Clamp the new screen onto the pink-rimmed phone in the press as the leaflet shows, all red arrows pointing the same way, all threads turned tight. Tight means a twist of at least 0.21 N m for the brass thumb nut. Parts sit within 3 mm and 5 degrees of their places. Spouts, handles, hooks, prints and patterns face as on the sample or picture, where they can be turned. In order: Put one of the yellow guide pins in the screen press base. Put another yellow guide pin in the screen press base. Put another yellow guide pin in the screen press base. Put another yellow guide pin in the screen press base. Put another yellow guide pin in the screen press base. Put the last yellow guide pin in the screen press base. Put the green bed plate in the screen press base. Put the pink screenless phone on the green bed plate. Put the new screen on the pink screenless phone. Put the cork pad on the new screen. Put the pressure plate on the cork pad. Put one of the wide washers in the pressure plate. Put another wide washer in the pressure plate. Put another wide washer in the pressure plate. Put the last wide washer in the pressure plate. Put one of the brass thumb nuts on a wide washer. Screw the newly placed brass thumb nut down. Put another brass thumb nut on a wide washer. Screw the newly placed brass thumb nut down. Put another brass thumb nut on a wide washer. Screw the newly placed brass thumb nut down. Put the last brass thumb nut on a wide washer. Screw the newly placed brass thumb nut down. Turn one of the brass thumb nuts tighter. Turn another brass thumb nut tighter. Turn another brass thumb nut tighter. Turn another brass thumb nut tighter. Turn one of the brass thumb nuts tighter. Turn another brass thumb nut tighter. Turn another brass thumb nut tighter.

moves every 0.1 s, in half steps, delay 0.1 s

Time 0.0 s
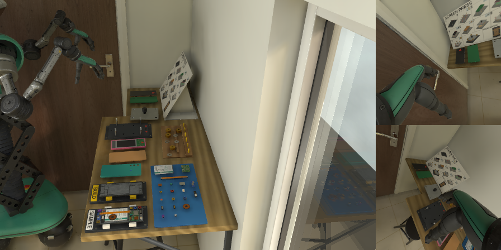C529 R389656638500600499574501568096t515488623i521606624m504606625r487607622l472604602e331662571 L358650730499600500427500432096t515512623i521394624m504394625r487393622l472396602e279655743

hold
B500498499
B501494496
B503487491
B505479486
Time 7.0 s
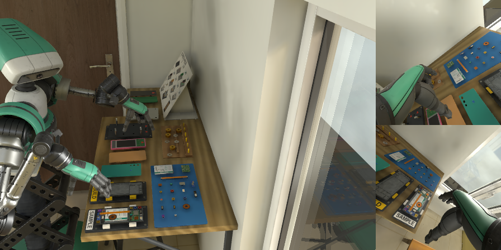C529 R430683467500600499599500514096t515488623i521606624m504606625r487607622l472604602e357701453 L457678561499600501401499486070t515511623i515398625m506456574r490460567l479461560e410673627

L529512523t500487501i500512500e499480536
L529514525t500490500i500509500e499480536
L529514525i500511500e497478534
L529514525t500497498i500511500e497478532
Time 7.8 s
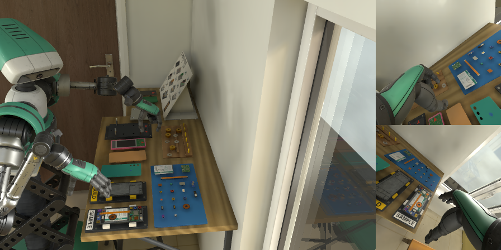C529 R430683467500600499599500514096t515488623i521606624m504606625r487607622l472604602e357701453 L469684571500600501401500485030t515488624i515429625m506456574r490460567l479461560e409665639

L531516525t500490500
L531514525t500490500i500503500
L531514525t500489500
L531514525t500495499i501508498r500500499
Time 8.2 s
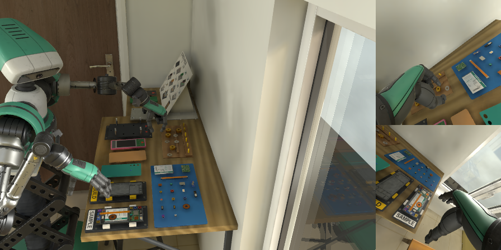C529 R430683467500600499599500514096t515488623i521606624m504606625r487607622l472604602e356701453 L476687576499600501401500485014t515476624i515437625m506456574r490460567l479461560e408665642

L531514527t500499500i500501500
L529514525t500499500
L529514525t501489498i501507498m500500499r500499499l500500499
L531516525t500499500i500498500m500500501r500499500l501500500
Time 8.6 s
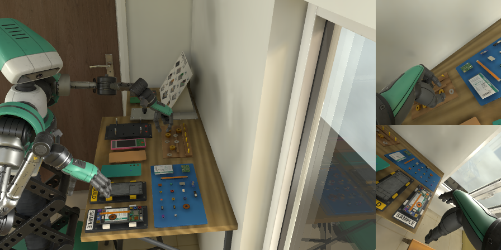C529 R430683467500600499599500514096t515488623i521606624m504606625r487607622l472604602e356701453 L482690581499600500401500486009t515471624i516439625m506456574r490460566l479461560e408666643

L531514525t500500501m500500501
L529514525500500498500t499503501m500500501r500500501l500500501
L529514525
L531514525
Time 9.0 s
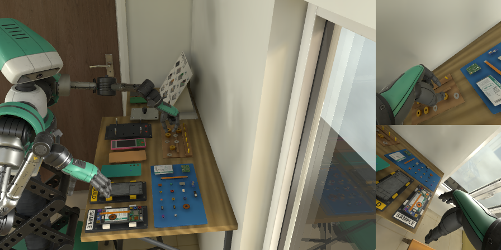C529 R430683467500600499599500514096t515488623i521606624m504606625r487607622l472604602e356701453 L488693586500600500401500486007t515469625i516438625m506456575r490459566l479461560e407667644

L531514525
L531514523
L529516525
L529516525
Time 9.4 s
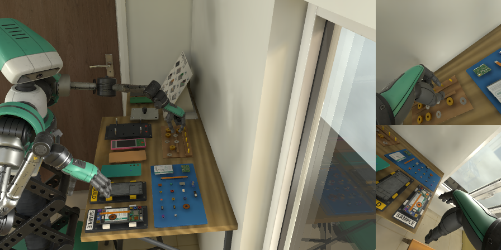C529 R430683467500600499599500514096t515488623i521606624m504606625r487607622l472604602e356701453 L495696591500600500401500486007t515469624i516438625m506456575r490460566l478461560e407667643

L529516525
L529516523
L529518523
L529522523
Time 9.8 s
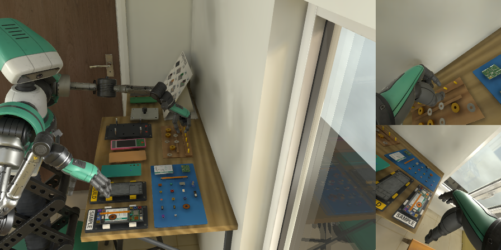C529 R430683467500600499599500514096t515488623i521606624m504606625r487607622l472604602e356701453 L501700596500600500401500486007t515469624i516438625m506456575r490460566l478461560e408668642

L527524523498500498500
L525526521
L517530517
L510534508
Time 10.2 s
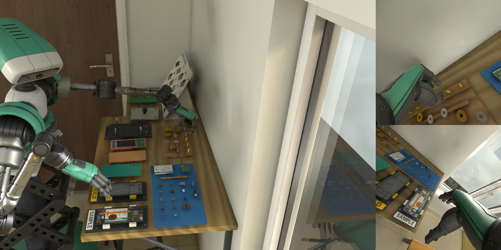C529 R430683467500600499599500514096t515488623i521606624m504606625r487607622l472604602e356701453 L507705601500600499401500486007t515469624i516438625m506456575r490460566l478461560e408669640

L504536502
L502532500
L500520500
hold
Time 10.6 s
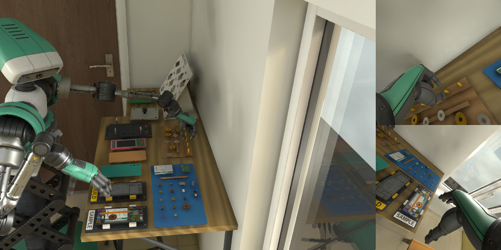C529 R430683467500600499599500514096t515488623i521606624m504606625r487607622l472604602e356701453 L508712602500600500401500486007t515469624i516438625m506456575r490460566l478461560e408672639

L500500500
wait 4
L498510500
L498520500
L498526502
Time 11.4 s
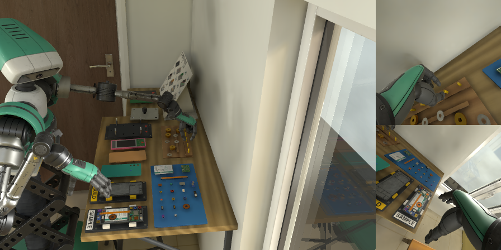C529 R430683467500600499599500514096t515488623i521606624m504606625r487607622l472604602e356701453 L508713601501600500401500486007t515469624i516438625m506456575r490460566l478461560e408672639

L498526502
L500522502
L500516500
hold
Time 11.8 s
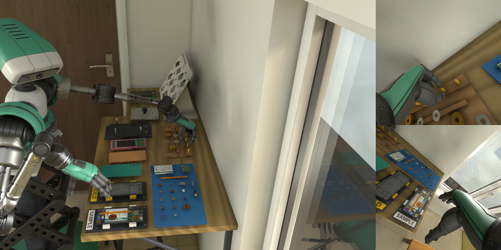C529 R430683467500600499599500514096t515488623i521606624m504606625r487607622l472604602e356701453 L508718602500600500401500486007t515469624i516438625m506456575r490460566l478461560e407675639

hold
hold
Lt500495500i500503500
hold
Lt500495500i500504500
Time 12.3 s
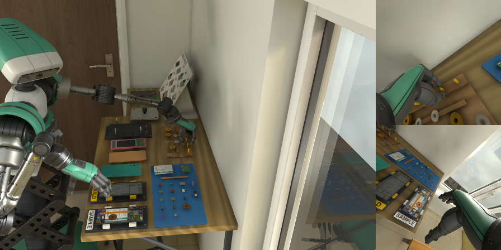C529 R430683467500600499599500514096t515488623i521606624m504606625r487607622l472604602e356701453 L508719602501600500401500486006t515468624i516438625m506456575r490460566l478461560e407675639

L500500500t500495500i500504500
Lt500496500i500504500
Lt500496500i500504500
Lt500497499i500503499m500500499l500500499
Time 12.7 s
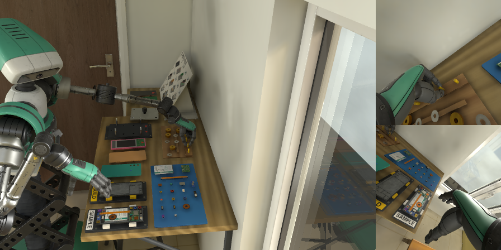C529 R430683467500600499599500514096t515488623i521606624m504606625r487607622l472604602e356701453 L508719602501600500401500486000t515463625i516442626m506456575r490460566l478461560e407675639

Lt501493497i501507497m500500497r500500498l501500498
Lt502489496i502510496r500500497l501500497
Lm500500497
Lt501489496m500500497r500500497l501500497
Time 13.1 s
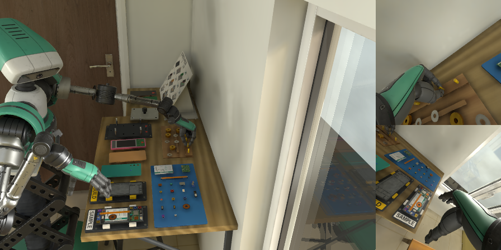C529 R430683467500600499599500514096t515488623i521606624m504606625r487607622l472604602e356701453 L508720602500600500401500486000t515462624i516443625m506456572r490460565l479461558e407675639

Lm500500497r500500497
Lm500500497l501499498
Li501510497m500500497r500500497l500500498
hold
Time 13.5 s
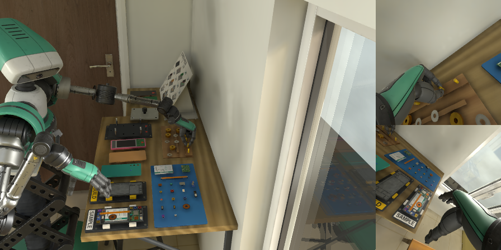C529 R430683467500600499599500514096t515488623i521606624m504606625r487607622l472604602e356701453 L508720602500600500401500486000t515461624i516443625m506456569r490460561l479461555e407675639

L500490500m500500497r500500497l500500498
L500472500
L498448502
L494426504i502510496m500500497r499499498l500499499
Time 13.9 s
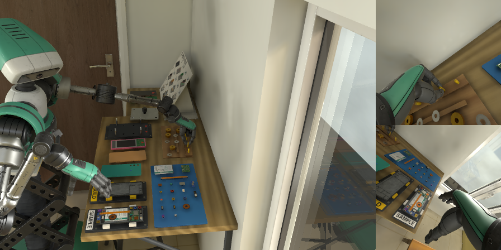C529 R430683467500600499599500514096t515488623i521606624m504606625r487607622l472604602e356701453 L508717602500600500401500486000t515461624i516443625m506456566r491460558l479461553e407674639

L475420517e494472538
L448432536e479484569
L426454553m500499499r500499499l500499499e460500590
L413474562e448510596
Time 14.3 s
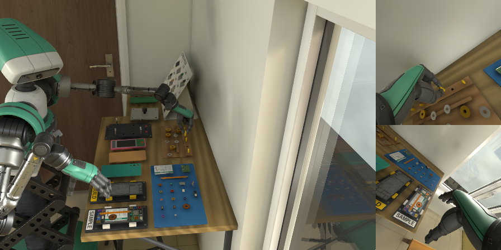C529 R430683467500600499599500514096t515488623i521606624m504606625r487607622l472604602e356701453 L503703605501600500401501486000t515461624i516443625m507456563r490459557l479460552e406670647

L407490564
L407498564t502490497r500498499l500499500
L409500564
L407502564
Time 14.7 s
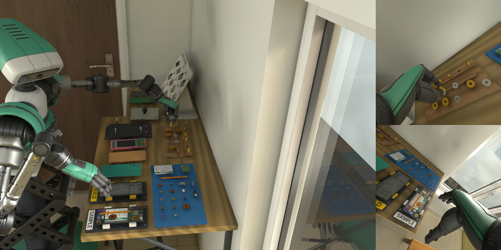C529 R430683467500600499599500514096t515488623i521606624m504606625r487607622l472604602e357702453 L485699618502600499401501486000t515461624i516443625m507455562r490458556l478459551e393672666

L407504564502500502500
L407504564
L411514562
L415530559e400478552
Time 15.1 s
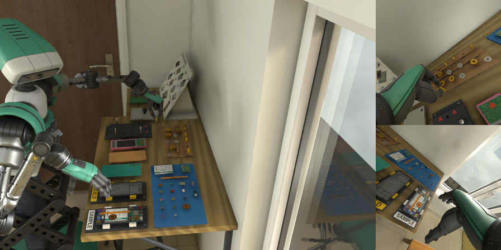C529 R430683467500600499599500514096t515488623i521606624m504606625r487607622l472604602e357702453 L466699632502600500401502485000t515461624i516444625m507455562r490457556l478458551e376673681

L434548545
L463564526
L488564509
L500548502
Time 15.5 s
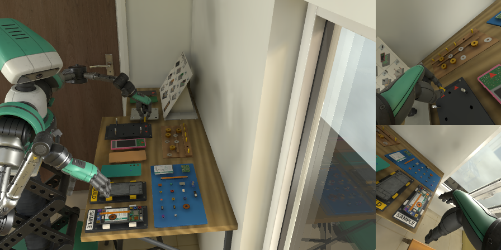C529 R430683467500600499599500514096t515488623i521606624m504606625r487607622l472604602e357702453 L453709641501600500401501485000t515461624i516444625m507455562r490457556l478458551e359670689

L502526500
L500510498
L498502500
hold
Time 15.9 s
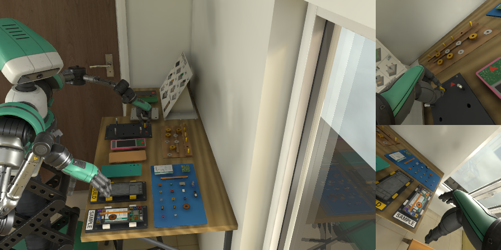C529 R430683467500600499599500514096t515488623i521606624m504606625r487607622l472604602e357702453 L453716641501600500401501485000t515461624i516444625m507455562r490457556l478458551e358672689

hold
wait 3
L502500500
L504504500
L506508502
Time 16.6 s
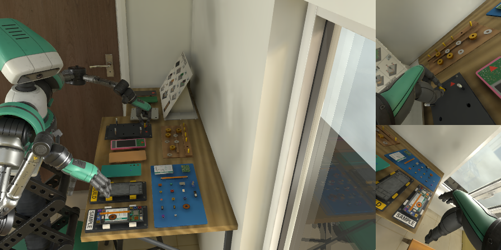C529 R430683467500600499599500514096t515488623i521606624m504606625r487607622l472604602e357702453 L452716641501600500401501485000t515461624i516444625m507455562r490457556l478458551e358672689

L506510502
L504510502
L500510502
L498510502
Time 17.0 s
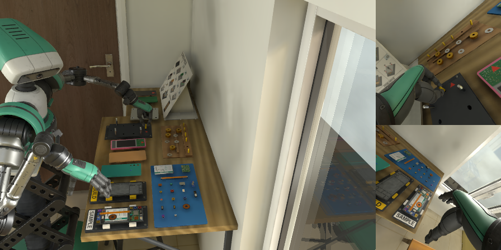C529 R430683467500600499599500514096t515488623i521606624m504606625r487607622l472604602e357702453 L454718642501600500401500485000t515461624i516444625m507455562r490457556l478458551e358672688

L498510500
L498514500
L498516500t503489497
L498516500
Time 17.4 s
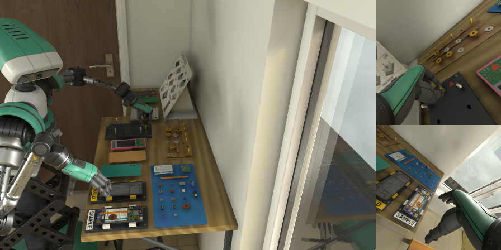C529 R430683467500600499599500514096t515488623i521606624m504606625r487607622l472604602e357701453 L453719642501600500401501485000t515461624i517444625m507455562r490457556l478458551e358673688

L498518500
L498520500
L500520500
L500500502
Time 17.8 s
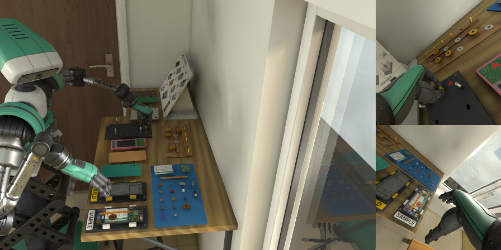C529 R430683467500600499599500514096t515488623i521606624m504606625r487607622l472604602e357701453 L453721642501600500401501485000t516461624i517444625m507455562r490457556l478458551e358673688

hold
Lt500490496
L500502500
hold
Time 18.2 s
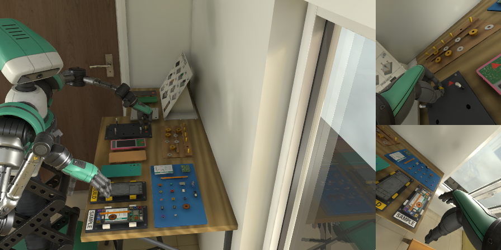C529 R430683467500600499599500514096t515488623i521606624m504606625r487607622l472604602e357702453 L453721642501600500401501485000t516462625i517444625m507455562r490457556l478458551e358673688

hold
L498502500t501493498i501506498
L498504500500500502500t500499500i500501500
L498502500t500501500i500499500
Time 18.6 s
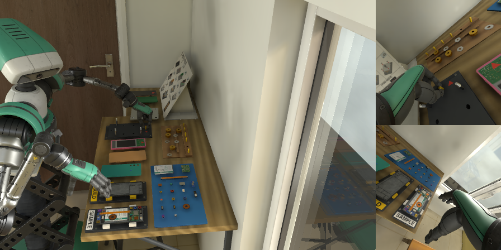C529 R430683467500600499599500514096t515488623i521606624m504606625r487607622l472604602e357702453 L453721642501600500401501485000t515462624i517443625m507455562r490457556l478458551e358673688

L498496500t500502500i500499500
L500480502t500502500i500498500
L502460502t500503500i500498500
L508438500500496500500t500503500i499497500
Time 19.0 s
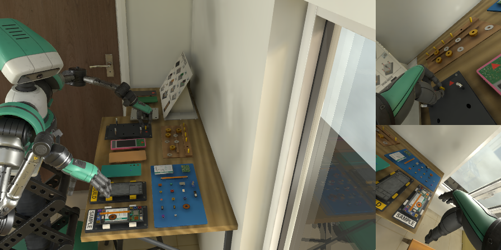C529 R430683467500600499599500514096t515488623i521606624m504606625r487607622l472604602e357702453 L453718642500600500401500485001t515464624i516441625m507455562r490457556l478458551e358673688

L522426503500492500500t500505500m500501505r500502504l501502503
L554436510500490500500m500501504l500501503
L585456518500488500500m500501507r500502507l500501504
L603478520500486500500i500499500m500500503r500500504l500501502
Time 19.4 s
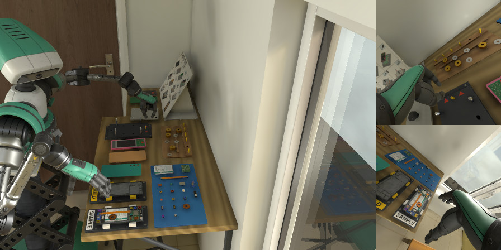C529 R430683467500600499599500514096t515488623i521606624m504606625r487607622l472604602e357701453 L461705643500600500402500480006t515469624i516438625m507456566r490459559l478459554e364672687

L607490522500484500500m500502505r500500502l501502504e582502455
L607498522500484498500m500501504r500500502l501501504
L607502522502484498500
L607512522502484498500m500500502r500500502
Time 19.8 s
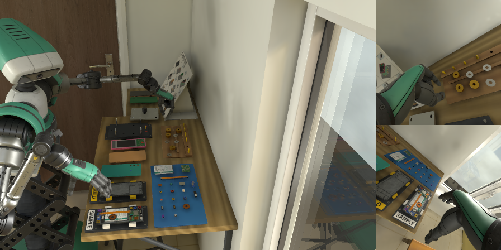C529 R430683467500600499599500514096t515488623i521606624m504606625r487607622l472604602e357702453 L483703648499600499405499469007t515469624i516437625m507457572r490459563l479461558e381673677

L601522522500486498500m500499502r500500502l500500501
L573540515500490498500
L542554510502492498500r500501501
L518552507
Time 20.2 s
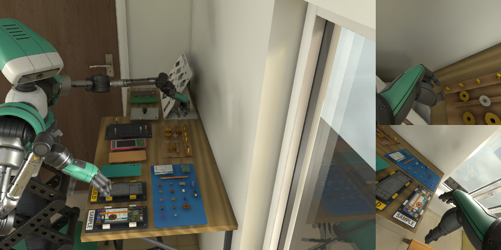C529 R430683467500600499599500514096t515488623i521606624m504606625r487607622l472604602e357702453 L501709651498600499408498462007t515469624i516437625m507457574r490459565l479461559e395672664

L504538504
L500520502
hold
L500500500
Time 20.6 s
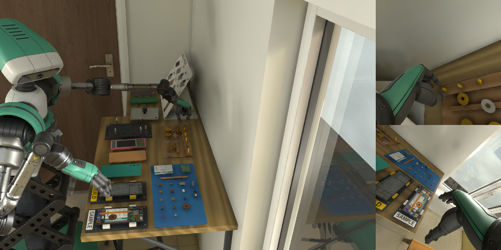C529 R430683467500600499599500514096t515488623i521606624m504606625r487607622l472604602e357702453 L502716652499600500408499460007t515469624i516437625m507456574r490460566l479461560e396675662

hold
hold
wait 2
L502508500
L504518500
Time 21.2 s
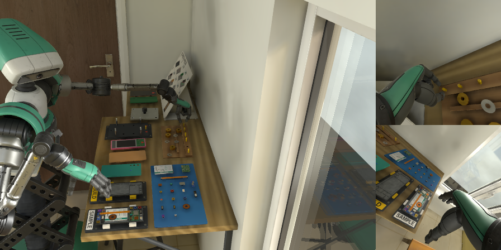C529 R430683467500600499599500514096t515488623i521606624m504606625r487607622l472604602e357702453 L502716652499600500408499460007t515469624i516437625m507456574r490460566l479461560e396675662

L502522500
L500516500
L500508500
hold
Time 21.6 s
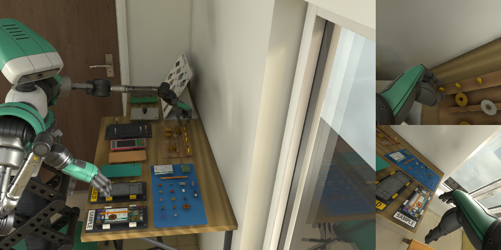C529 R430683467500600499599500514096t515488623i521606624m504606625r487607622l472604602e357702453 L502720652499600500408499460007t515469624i516437625m507456574r490460566l479461560e396676661

hold
Lt501498500i500502500
Lt500496500i500504500
Lt500496500i500504500
Lt500496500i500505500
Lt500496500i500505500
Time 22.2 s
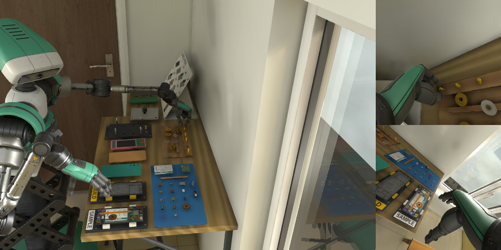C529 R430683467500600499599500514096t515488623i521606624m504606625r487607622l472604602e357702453 L502720652499600500408499460003t515466624i516440625m507456574r490460566l479461560e396677661

Lt500496500i501505500
Lt500498500
Lt501497498i501504498
Lt501492497i501508497m500500497r500499498l500500498
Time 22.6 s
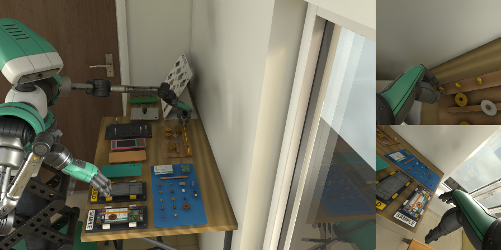C529 R430683467500600499599500514096t515488623i521606624m504606625r487607622l472604602e357702453 L502720651499600500408499460000t515464625i516444626m507456574r490460566l479461560e396677661

Lt501488496i501511496r500500497l501500497
Lm500500497
Li502510496m500500497r500500497l501499497
Lm500500497r500500497
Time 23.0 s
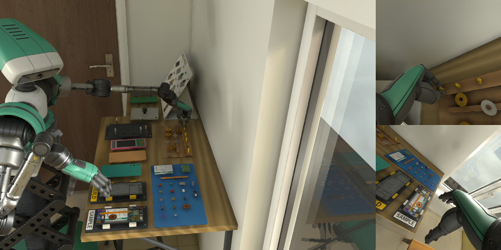C529 R430683467500600499599500514096t515488623i521606624m504606625r487607622l472604602e357702453 L502720652499600500408499460000t515462624i516445625m507456571r490460563l479461557e396677661

Lm500500497l500500498
Lm500500497r500500497l500500498
L500496500
L500482500m500500497r500499497l500499498e500486504
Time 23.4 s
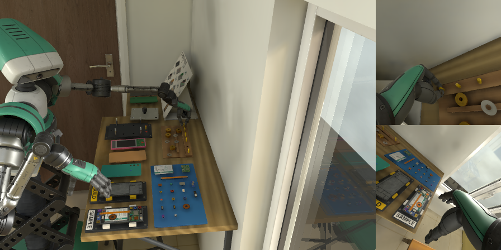C529 R430683467500600499599500514096t515488623i521606624m504606625r487607622l472604602e357702453 L502720652499600500408499460000t515462624i517445625m507456568r490460560l479460554e396677661

L498462500
L496436500500494500500t502490497m500500497l500499498
L486422499500488500500m500499498r499499499
L456424498500482500500
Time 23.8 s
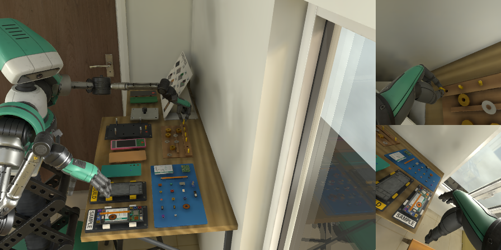C529 R430683467500600499599500514096t515488623i521606624m504606625r487607622l472604602e357701453 L502713652499600500409499459000t515462624i517445625m507456565r490459557l479459552e396673662

L424442497500474500500
L402464498500470500500m500500499r500499499l500499499
L392482497500470502500e446502552
L390494497500470502500e444502550
